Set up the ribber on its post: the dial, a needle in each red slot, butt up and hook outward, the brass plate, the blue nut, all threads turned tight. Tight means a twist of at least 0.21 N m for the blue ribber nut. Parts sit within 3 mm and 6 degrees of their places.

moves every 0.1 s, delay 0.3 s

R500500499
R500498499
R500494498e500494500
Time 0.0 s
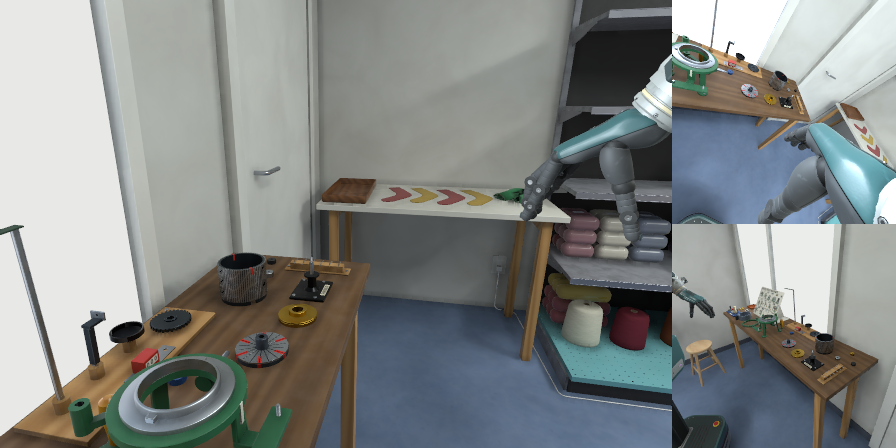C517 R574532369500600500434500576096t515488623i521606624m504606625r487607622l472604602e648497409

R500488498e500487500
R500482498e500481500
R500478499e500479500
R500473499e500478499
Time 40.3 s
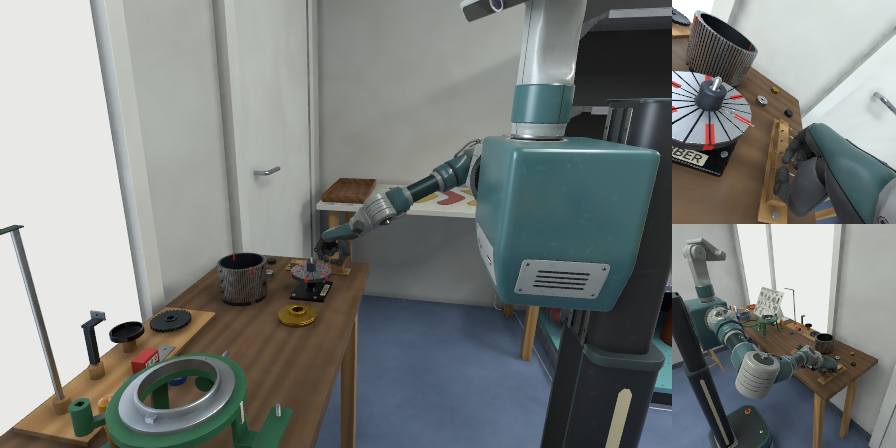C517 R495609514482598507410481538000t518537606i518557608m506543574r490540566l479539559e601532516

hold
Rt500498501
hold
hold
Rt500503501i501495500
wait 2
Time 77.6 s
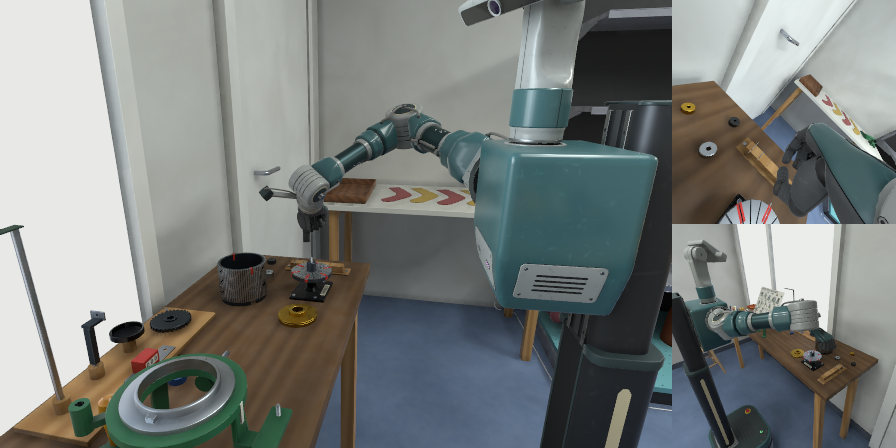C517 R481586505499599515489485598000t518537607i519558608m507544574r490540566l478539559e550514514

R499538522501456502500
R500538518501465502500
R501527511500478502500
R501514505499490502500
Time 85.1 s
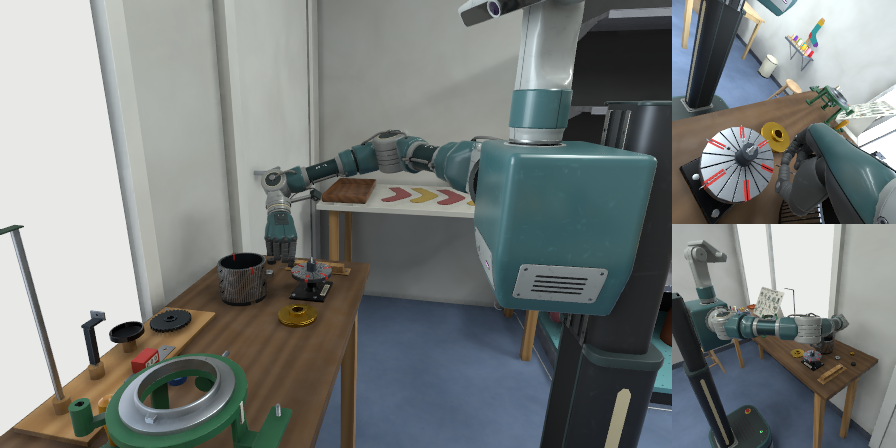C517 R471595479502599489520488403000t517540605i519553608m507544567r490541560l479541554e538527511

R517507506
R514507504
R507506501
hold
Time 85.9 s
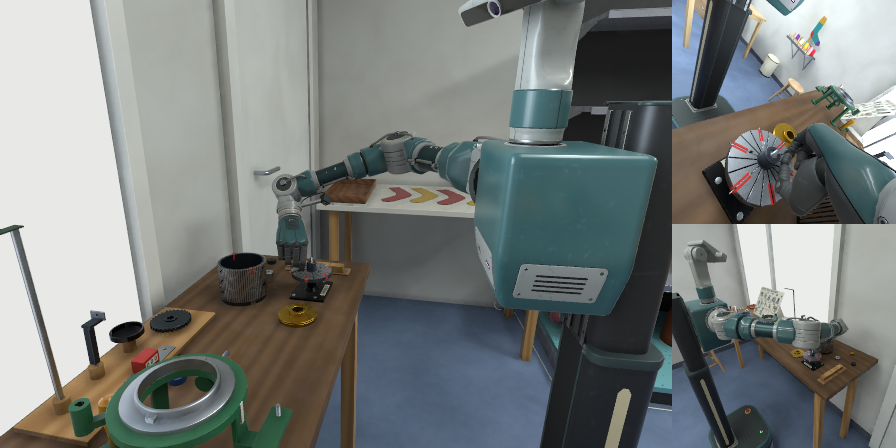C517 R477599481502599489519489402000t517540605i519553608m507544567r490541560l479541554e544528513

R501501497
R502501496
hold
hold
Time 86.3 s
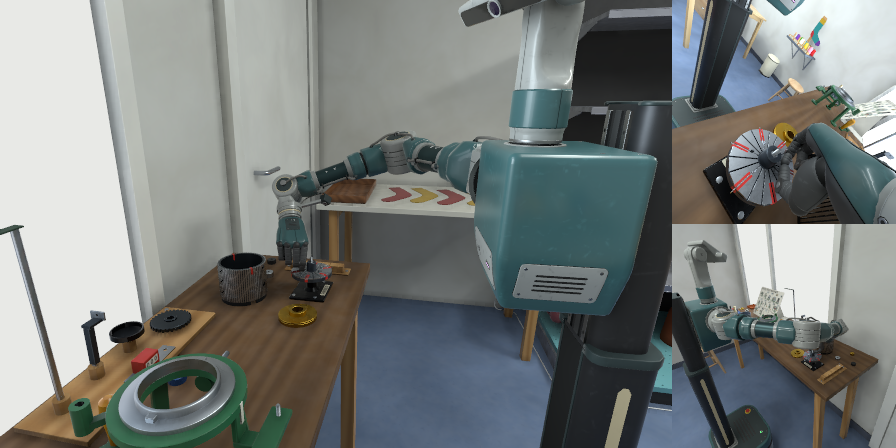C517 R478599481502599489519489402000t517540605i519553608m507544567r490541560l479541554e544528513

R501500500
R500500500
R500500500
hold
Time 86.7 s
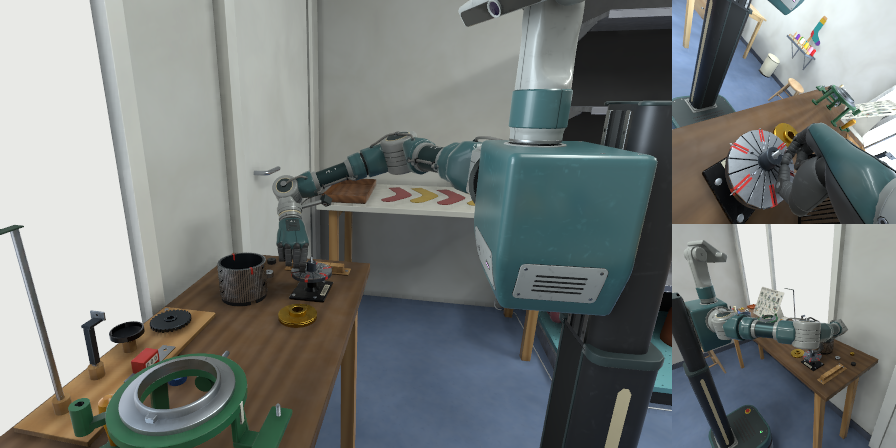C517 R478600481502599489519489402000t517540605i519553608m507544567r490541560l479541554e544528513

R501499498
R502500497
hold
hold
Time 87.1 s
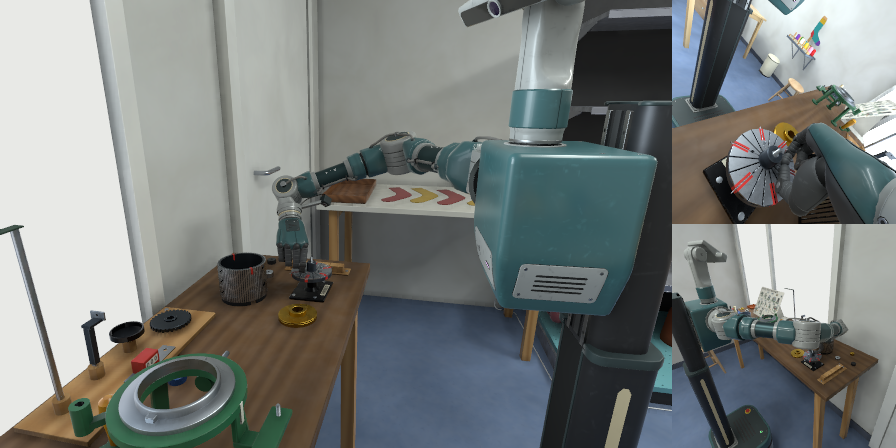C517 R478600481502599489519489402000t517540605i519553608m507544567r490541560l479541554e544528513

R501500500
hold
R500500500
hold
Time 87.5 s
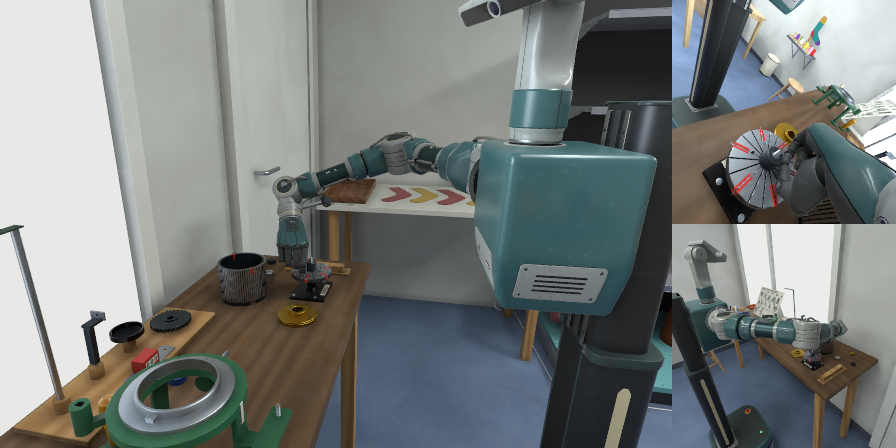C517 R478600481502599489519489402000t517540605i519553608m507544567r490541560l479541554e544528513

R501500499
hold
hold
hold
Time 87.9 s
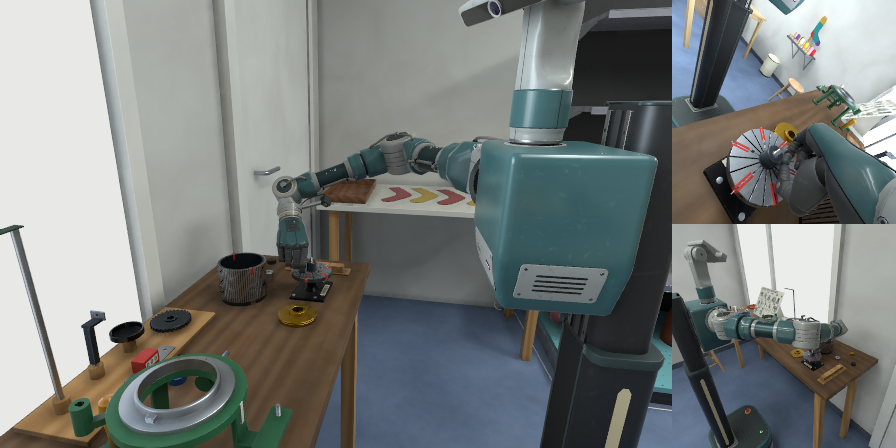C517 R478600481502599489519489402000t517540605i519552608m507544567r490541560l479541554e544529513

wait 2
Rt500501500i500499500
Rt500499500i500499500
Ri500501500
Rt500498500i500502500
Rt500498500i500503500
hold
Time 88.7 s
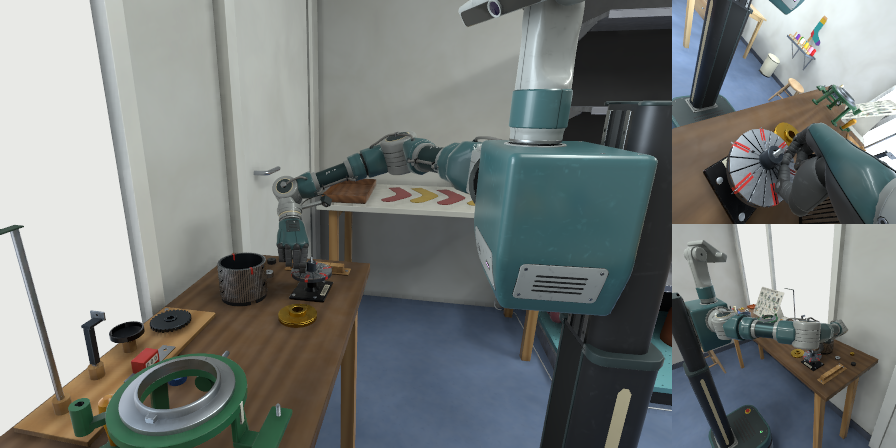C517 R478600481502599489519489402000t517540606i519552608m507544567r490541560l479541554e544528513

hold
R501499499
R501496499t500498501
R501490499
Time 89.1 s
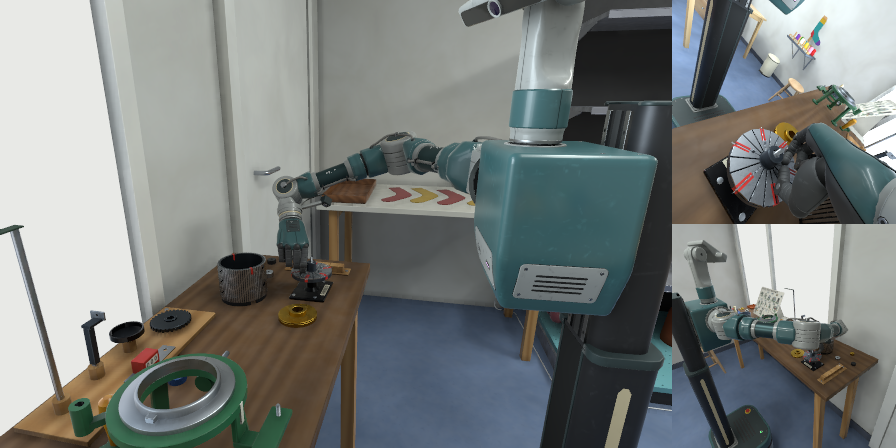C517 R478600481502599489519489402000t517538605i519555607m507544567r490541560l479541554e544529513

R501481499500499500500t500500501i499502500m500500502r500500502l500500501
R501472499m500500504r500499503l500498503
R500474501500492500500m499500505r500498503
R499484505500482500500m499500502r500499503l500499504e483494492
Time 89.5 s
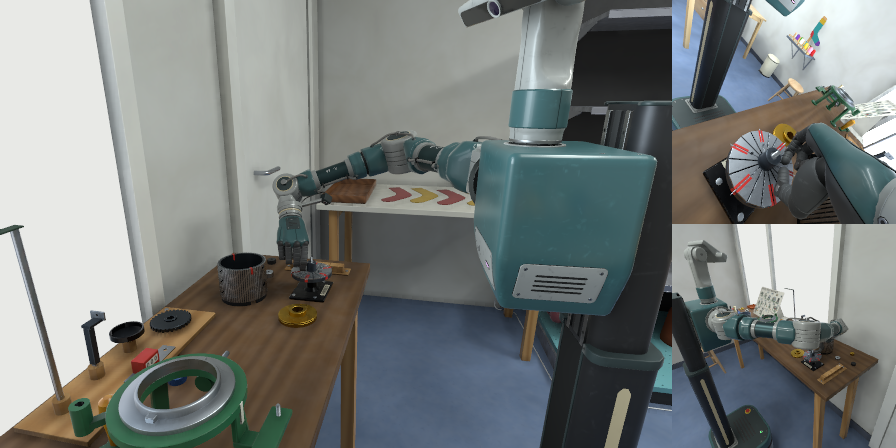C517 R478598481502599489519489402000t517536606i519555608m507544567r490541560l479541554e545528514

R498495509500470500500m500500502l500500502e469496485
R498499512500460499500m500500502r500500502l501500502e462498479
R498500514500454499500e460501476
R498499514500451499500m500500502r500500502e463499475
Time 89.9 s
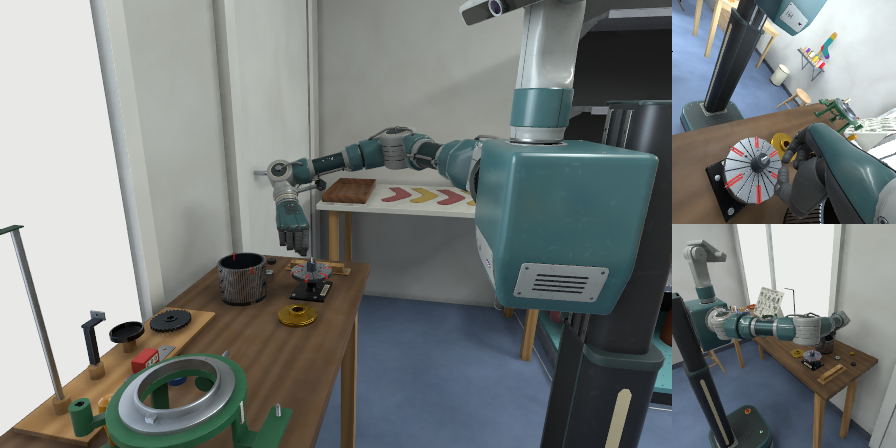C517 R478589483504599490536489407000t517537606i518558608m506543571r491540564l478539558e542525513

R499499515500450499500l500500501e469497477
R499500515501450499500e476492480
R499499515501451499500e483486484
R499499515501451499500
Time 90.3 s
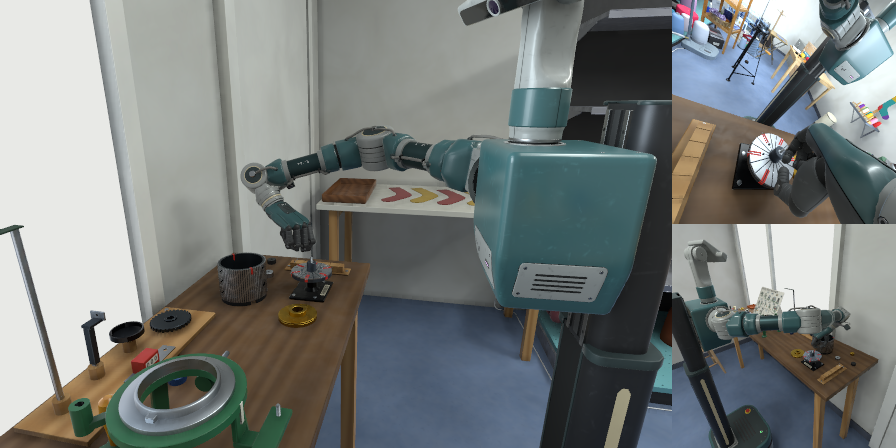C517 R477590489510599494585488449000t517537606i518558608m506543574r491540566l479539559e527524504

R499499515501450499500
R499500515501450499500
R499500515501451500500
R499499515501451500500e517486511
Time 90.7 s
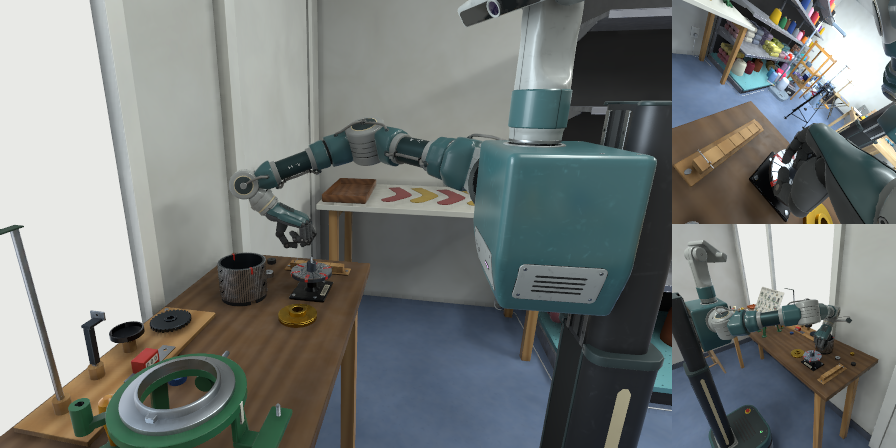C517 R476589497513599502598487516000t517537606i518558608m507543574r491540566l479539560e521519498

R499499515501451500500e523485514
R500499515501451499500
R500499516501451499500e540499525
R500500516501451500500e551515531
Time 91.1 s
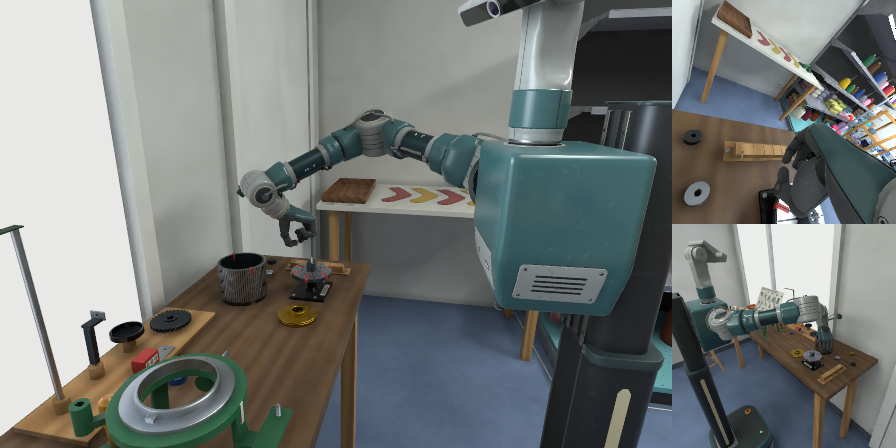C517 R475589504509599511563486576000t517537606i518558608m507543574r491540566l479539560e525514501

R500499516500451501500e561527532
R500499516501451501500e566527527
R499501517501451501500e567527520
R499506517501451501500
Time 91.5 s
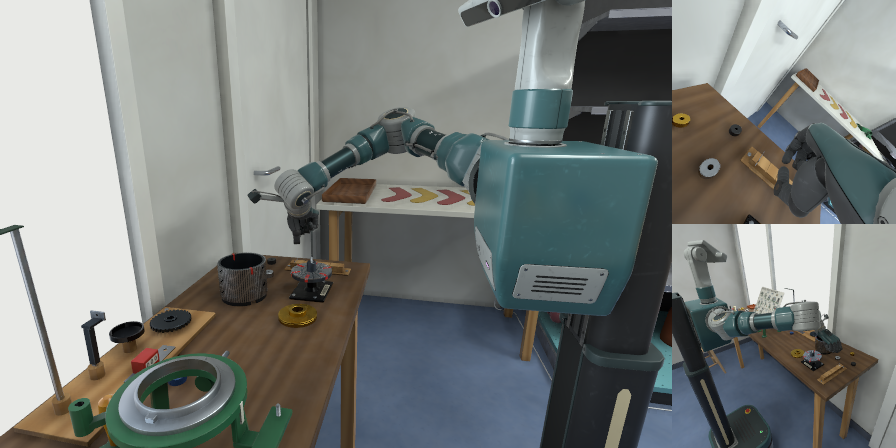C517 R475590511500599515498485599000t517537606i518558608m506543574r491540566l479539560e541514511

R500517518501453501500
R500530516500457501500
R500533513500466501500
R500525509500479502500
